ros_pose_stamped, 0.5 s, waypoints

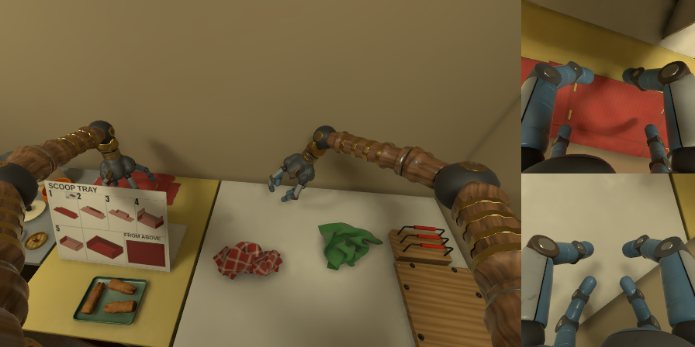R 764 -29 102, -15 47 -87, 95 30 0, 62, tips 0 -41 179, 41 0 179, 0 40 179, -40 0 179. L 733 610 67, -16 -5 -99, -85 51 12, 130, tips 0 41 179, 41 0 179, 0 -109 177, -109 0 177. Base. Camera 120 9 866, 69 5 -72, 8 -100 0
right_pose: {position: {x: 0.7637, y: -0.0292, z: 0.1016}, orientation: {x: -0.573, y: -0.778, z: -0.152, w: 0.208}}
right_gripper: {position: 0.0619}
right_thumb: {thumb_x: 0.0000, thumb_y: -0.0412, thumb_z: 0.1792}
right_index: {index_x: 0.0407, index_y: 0.0001, index_z: 0.1790}
right_middle: {middle_x: 0.0000, middle_y: 0.0403, middle_z: 0.1790}
right_ring: {ring_x: -0.0403, ring_y: -0.0001, ring_z: 0.1790}
left_pose: {position: {x: 0.7334, y: 0.6098, z: 0.0666}, orientation: {x: 0.495, y: -0.865, z: -0.021, w: 0.082}}
left_gripper: {position: 0.1304}
left_thumb: {thumb_x: 0.0000, thumb_y: 0.0410, thumb_z: 0.1786}
left_index: {index_x: 0.0405, index_y: 0.0000, index_z: 0.1788}
left_middle: {middle_x: 0.0000, middle_y: -0.1090, middle_z: 0.1767}
left_ring: {ring_x: -0.1086, ring_y: 0.0000, ring_z: 0.1768}
base: {forward: 0.0000, left: 0.0000, turn_left: 0.000}

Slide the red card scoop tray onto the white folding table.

right_pose: {position: {x: 0.7639, y: -0.0292, z: 0.1014}, orientation: {x: -0.573, y: -0.778, z: -0.152, w: 0.208}}
right_gripper: {position: 0.0623}
right_thumb: {thumb_x: 0.0000, thumb_y: -0.0411, thumb_z: 0.1792}
right_index: {index_x: 0.0410, index_y: 0.0000, index_z: 0.1791}
right_middle: {middle_x: 0.0000, middle_y: 0.0411, middle_z: 0.1793}
right_ring: {ring_x: -0.0411, ring_y: -0.0001, ring_z: 0.1793}
left_pose: {position: {x: 0.7332, y: 0.6101, z: 0.0667}, orientation: {x: 0.495, y: -0.865, z: -0.021, w: 0.082}}
left_gripper: {position: 0.1478}
left_thumb: {thumb_x: 0.0000, thumb_y: 0.0406, thumb_z: 0.1794}
left_index: {index_x: 0.0411, index_y: 0.0000, index_z: 0.1791}
left_middle: {middle_x: 0.0000, middle_y: -0.1264, middle_z: 0.1703}
left_ring: {ring_x: -0.1261, ring_y: 0.0000, ring_z: 0.1703}
base: {forward: -0.0002, left: 0.0001, turn_left: 0.000}
